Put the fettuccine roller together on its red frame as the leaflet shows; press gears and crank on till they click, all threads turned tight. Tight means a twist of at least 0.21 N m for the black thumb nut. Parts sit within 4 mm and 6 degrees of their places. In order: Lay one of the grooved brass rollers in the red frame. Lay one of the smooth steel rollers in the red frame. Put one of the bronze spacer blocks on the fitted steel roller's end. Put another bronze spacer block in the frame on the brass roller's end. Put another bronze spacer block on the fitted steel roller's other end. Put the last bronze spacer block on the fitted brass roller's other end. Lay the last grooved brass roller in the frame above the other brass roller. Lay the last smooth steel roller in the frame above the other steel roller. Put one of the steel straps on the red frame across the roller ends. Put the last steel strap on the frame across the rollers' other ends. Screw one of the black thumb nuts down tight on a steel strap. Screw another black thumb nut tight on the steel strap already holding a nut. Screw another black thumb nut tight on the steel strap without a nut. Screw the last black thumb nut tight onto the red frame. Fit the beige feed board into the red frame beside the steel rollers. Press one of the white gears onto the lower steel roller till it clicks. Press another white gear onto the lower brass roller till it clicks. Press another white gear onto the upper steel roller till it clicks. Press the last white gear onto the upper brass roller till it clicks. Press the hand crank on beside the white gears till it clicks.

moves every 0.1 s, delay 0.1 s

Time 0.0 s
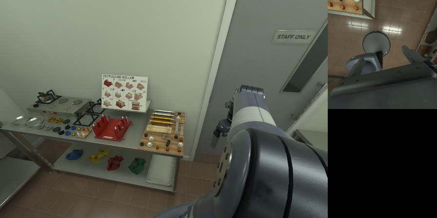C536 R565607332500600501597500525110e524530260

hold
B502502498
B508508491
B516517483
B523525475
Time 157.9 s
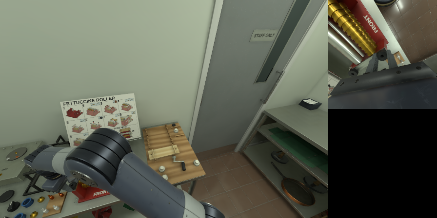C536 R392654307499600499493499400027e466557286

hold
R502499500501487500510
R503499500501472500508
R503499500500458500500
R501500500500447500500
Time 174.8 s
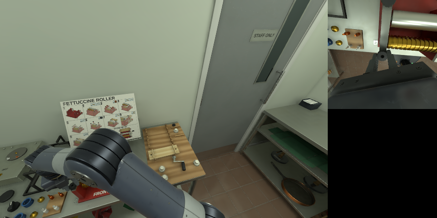C536 R392654307499600500591501541027e466557286

R502499500500558500500
R502499500500557500500
R502499500500545500500
R502499500500534499500
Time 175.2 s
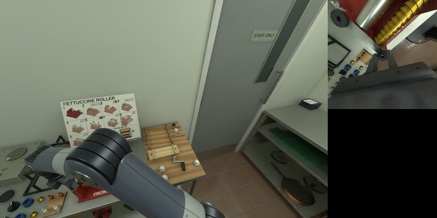C536 R392654307499600500591501459027e466557286

R502499500500528500500
R502499500500527500500
R502499500500527500500
R501499500500498500500
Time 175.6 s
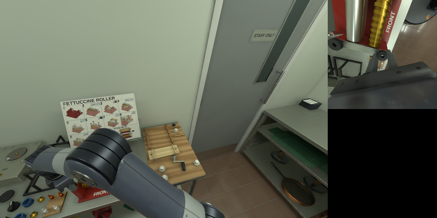C536 R392654307499600500567501426027e466557286

hold
hold
hold
hold
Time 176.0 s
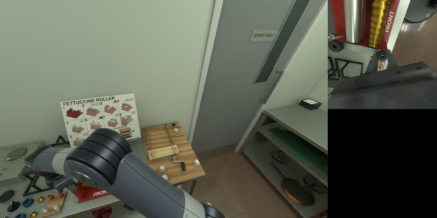C536 R392654307499600500571501429027e466557286

R501499500500505500500
R501499500500511500500
R501499500500515500500
R501499500500515500500
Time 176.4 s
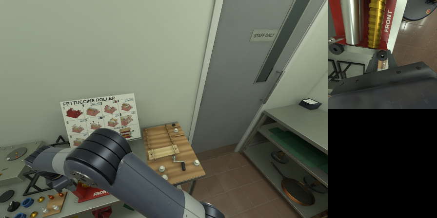C536 R392654307499600500562500422027e466557286

R501499500500511500500
hold
hold
R501499500500501500511
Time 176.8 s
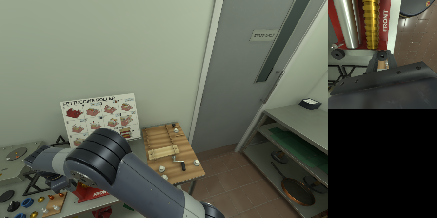C536 R392654307499600500555500417027e466557286

R501499500500500500500
hold
R501498500500500500500
R502491500500499500500
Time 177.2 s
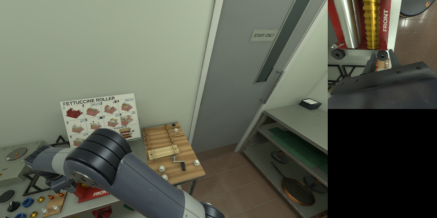C536 R392654307499600500556500417038e466557286

R503484499500498500500
R510481499500494501500
R518483498500490500500
R531486498500485500500
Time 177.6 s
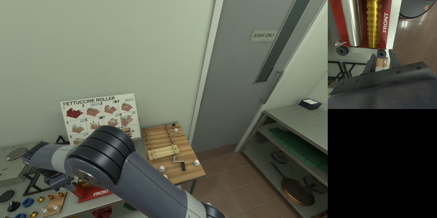C536 R396647306499600500563501422038e471553285

R542492498500481500500
R552498498500478500500
R559503499500475500500
R562507502500473500500
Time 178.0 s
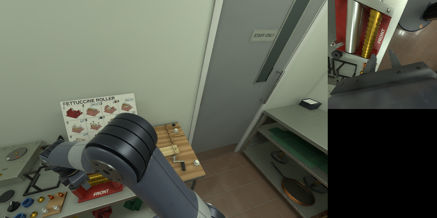C536 R417646306498600500584501446038e486542282

R562510504500473499500
R560512507500474499500
R559515509500473500500
R558517512500473500500
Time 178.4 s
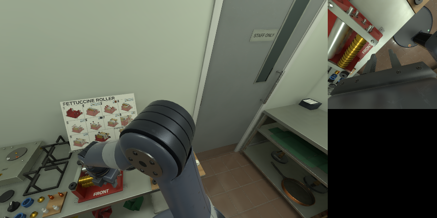C536 R443652309498600500599502484038e500536281

R557519514501473499500
R556521517501473499500
R553523519500473500500
R550526520500474500500
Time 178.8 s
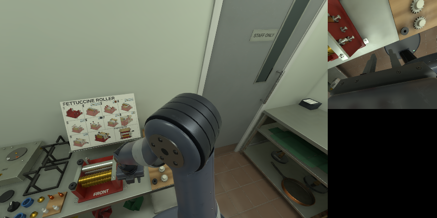C536 R467661316498600500597502524038e507534284

R547529520501475499500
R537530517501477499500
R527529513500481499500
R515523508500488499500
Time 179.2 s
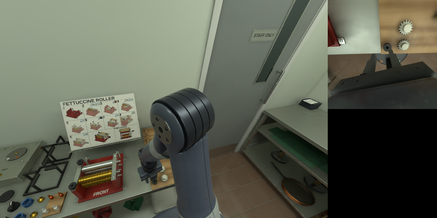C536 R483674324499600500584501555038e506538296

R506517504501494500500
R502509501501497500500
hold
hold
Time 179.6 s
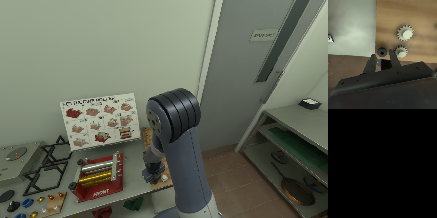C536 R485678325499600501580500560038e503540301

R500506499
R501512499
R501514499
R501512499499500500481
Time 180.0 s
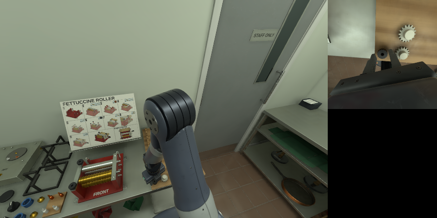C536 R485682324499600501580500560038e500543304

R501507500
hold
hold
hold
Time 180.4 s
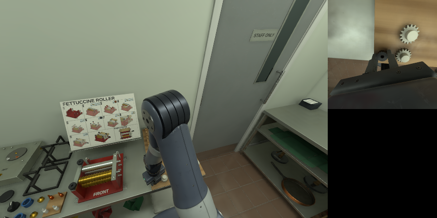C536 R485684324499600500580501560029e499544306

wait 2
R500500499
R500499499
R501492500
R500485500500498500500
R497482501500489500500
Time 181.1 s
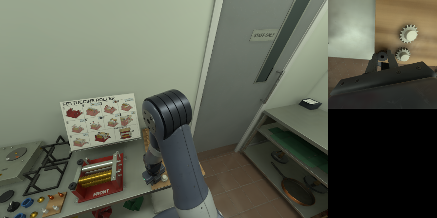C536 R484681324499600500579501561029e501542303

R493481503500478500500
R488480505500470500500
R483479507500466500500
R480480508500464500500
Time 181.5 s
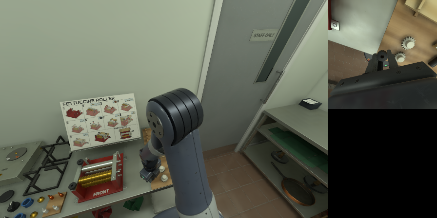C536 R479673326499600500548500588029e504539297

R479481509500464500500
R478482509500464500500
R478483509500464501500
R478484509500463501500
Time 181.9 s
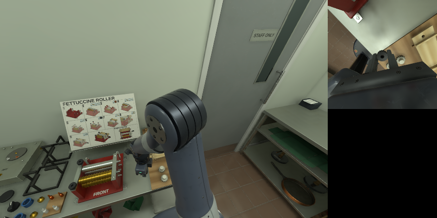C536 R469665330499600500495500600029e504538294

R478485509500464500500
R477485509500464500500
R476485510500464501500
R477485510500464501500
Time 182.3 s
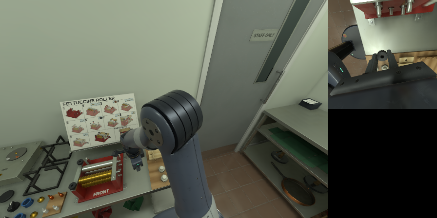C536 R459658334499600500444499583029e501538293

R477486510500463500500
R476486510500463500500
R476487510500464500500
R476487510500464501500
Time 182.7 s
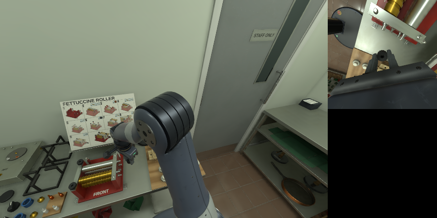C536 R448652339500600500409500541029e497540295

R476489510500464501500
R475489511500464500500
R475490511500464500500
R475492511500464501500
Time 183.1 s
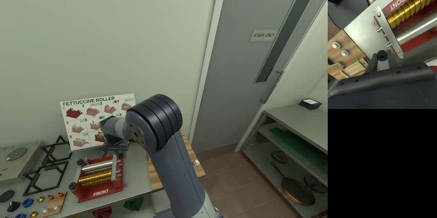C536 R437648343500600500401500487029e492543298

R476495510500466501500
R480500508500470500500
R485504506500475500500
R492508503500485501500
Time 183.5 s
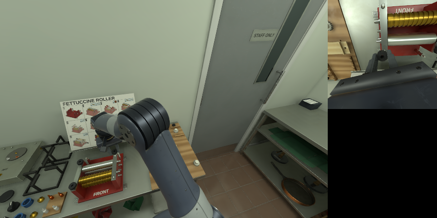C536 R428648347500600500417500445029e486548301

R498510501501493501500
R501507500501497501500
R501502500500499500500
hold
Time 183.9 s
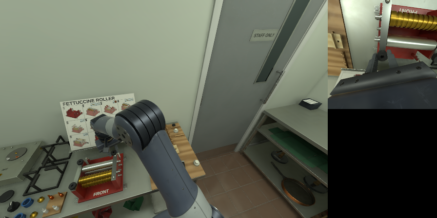C536 R426651347499600500421499439029e485549302

hold
R502502499
R502505499
R502507499
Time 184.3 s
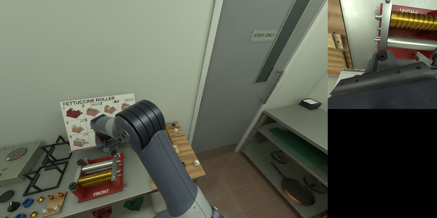C536 R427652347499600500421500439029e484550302

R502505500500502500500
R501502500500512500500
R501500500500526500500
R501500500500541500500
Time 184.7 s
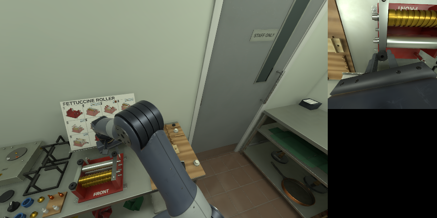C536 R427654347499600500410499456029e484550303

R501500500501553500500
R501500500501558500500
R501500500500560500500
R501500500500560500500
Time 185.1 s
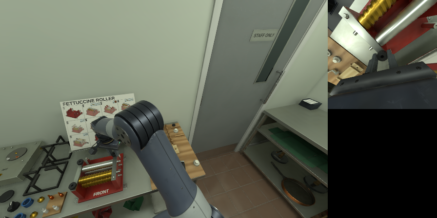C536 R427654347499600500407499537029e484550303

R501500500500560500500
R501500500500559500500
R501500500500559500500
R501500500500559500500
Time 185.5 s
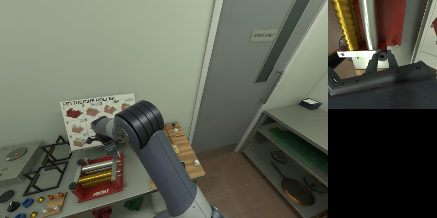C536 R427654347499600500470500595029e484550303

R501500500500560500500
R501500500500560500500
R501500500500560500500
R501500500500560500500
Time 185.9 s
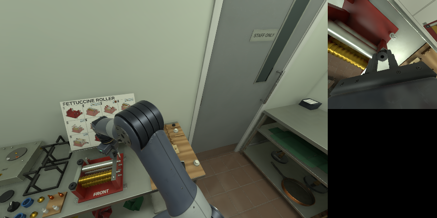C536 R427654347499600500556501583029e484550303

R501500500500559500500
R501500500500560500500
R501500500500560500500
R501500500500560500500
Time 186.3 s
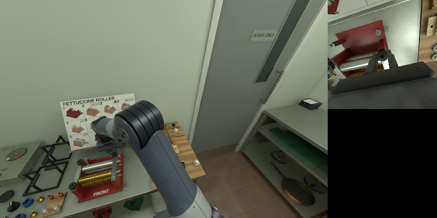C536 R427654347499600500600501508029e484550303

R501500500500560500500
R501500500500559500500
R501500500500560500500
R501500500500561500500
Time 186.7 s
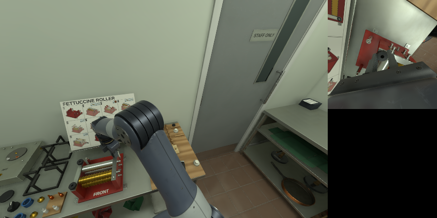C536 R427654347499600500569501428029e484550303

R501500500500561500500
R501500500500559500500
R501500500500558500500
R501500500500547500500
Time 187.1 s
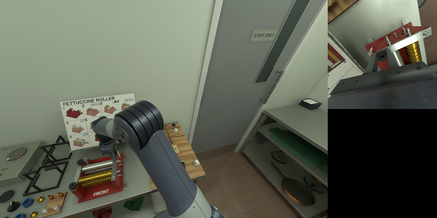C536 R427654347499600500486500401029e484550303

R501500500500532500510
R501500500500508500506
R501500500500484500500
R502499500500464500500
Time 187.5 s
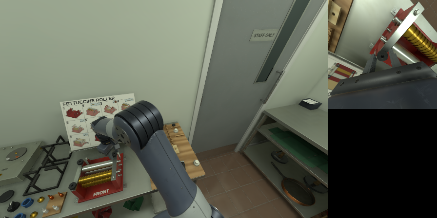C536 R427654347499600500471500404035e484550303

R502499500500452500500
R502499500500448500500
R501499499500447500500
R501499499500448500500
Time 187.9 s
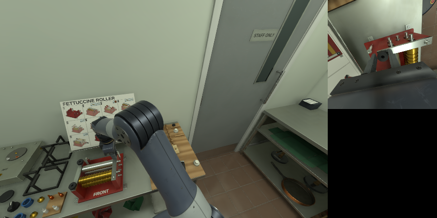C536 R427654347499600501544501410035e484550303

R501499499500447500500
R501499500499447500500
R501499500499448500500
R502499500500448500500
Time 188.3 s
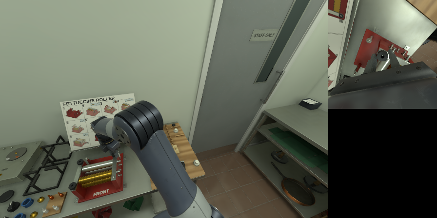C536 R427654347499600500595500468035e484550303

R502499500500447500500
R501499499500447500500
R501500499500447500500
R501499500500447500500
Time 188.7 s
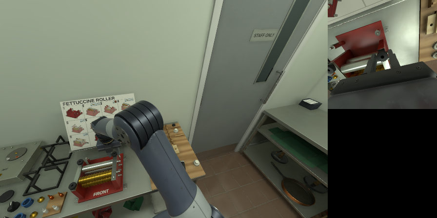C536 R427654347500600500589500545035e484550303

R501499500500450500500
R502499500500459500500
R501499499500472500481
R501499499500494500500
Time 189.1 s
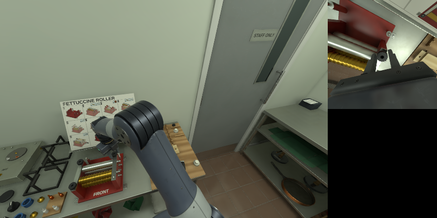C536 R427654347499600501547500588031e484550302

R501499500500517500500
R502499500500536500500
R502499500500548501500
R502499500500552501500
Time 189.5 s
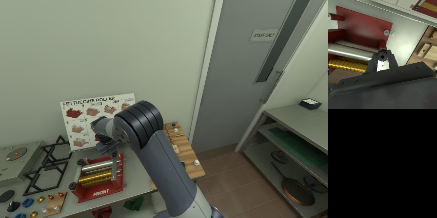C536 R427654347499600500582500558029e484550303

R502499500500552500500
R501499500500553500500
R501500500500552500500
R501500500500552500500
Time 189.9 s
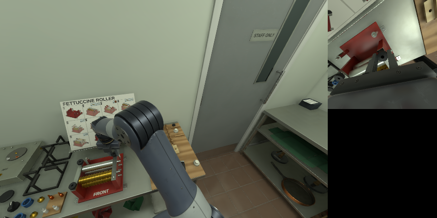C536 R427654347499600500598501483029e484550303

R501500500500552500500
R501500500500552500500
R501500500500553500500
R501500500500553500500
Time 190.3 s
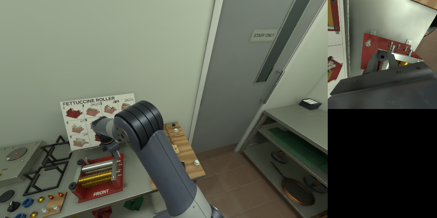C536 R427654347499600500558500418029e484550303

R501500500500553500500
R501500500501553500500
R501500500501551500500
R501500500500541500500
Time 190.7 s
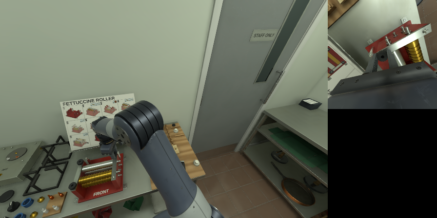C536 R427654347499600500483500401029e484550303

R501500500500530500500
R501499500501517500500
hold
hold
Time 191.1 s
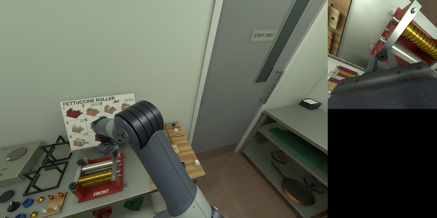C536 R427654347499600500456500410029e484550303

hold
R501499501500487500510
R501499501500473500506
R501500500501458500500
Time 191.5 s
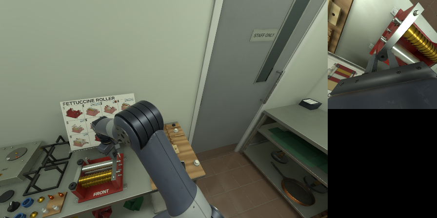C536 R427654347499600500474500404036e484550303

R501500499501446500500
R501499499500441500500
R502499500499440500500
R502499500500441500500
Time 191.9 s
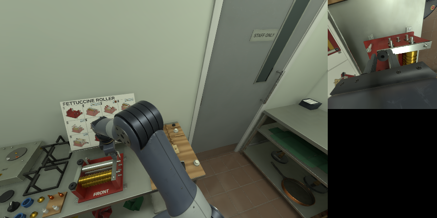C536 R427654347499600500555500416035e484550303

R501499500500440500500
R501499499500440500500
R501499499500440500500
R501499499500441500500
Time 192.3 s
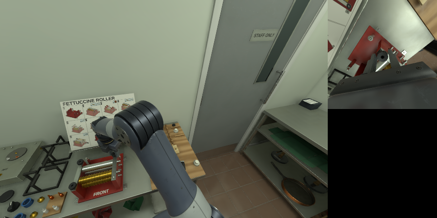C536 R427654347499600501600501490035e484550303

R501499500499440500500
R501499500499440500500
R502499500500440500500
R502499499500440500500
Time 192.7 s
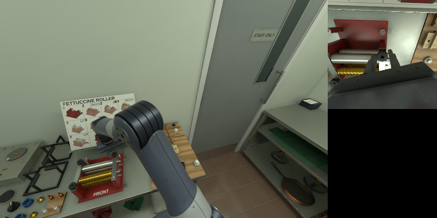C536 R427654347499600500570500572035e484550303

R501499499500439500500
R501499500500440500500
R501499500500440500500
R501499500500441500500
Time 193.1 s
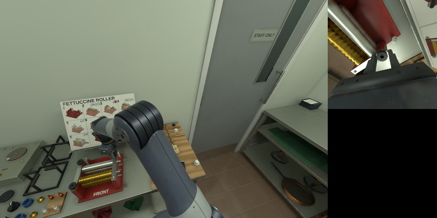C536 R427654347500600500486500599035e484550303

R501499499500440500500
R501499499500440500500
R502499500500441501500
R502499500500441501500
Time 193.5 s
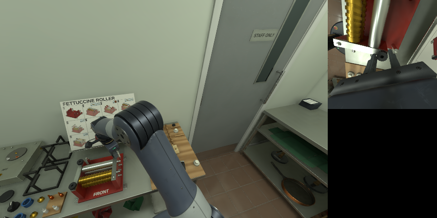C536 R427654347499600500414499551035e484550303

R502499500500441500500
R501499499500440500500
R501499499500442500500
R501499500500453500500
